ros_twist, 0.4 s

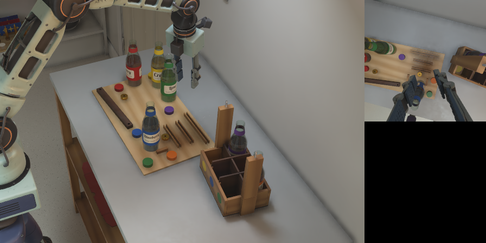R 616 130 269, 10 6 -99, 51 -86 0, 45. Base. Camera 35 -1055 1309, 32 66 -68, 91 -41 3

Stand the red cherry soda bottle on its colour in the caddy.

twist: {linear: {x: -0.034, y: 0.227, z: -0.015}, angular: {x: 0.00, y: 0.00, z: 0.00}}
gripper: {position: 0.045}
cmd_vel: {linear: {x: 0.000, y: 0.000}, angular: {z: 0.000}}
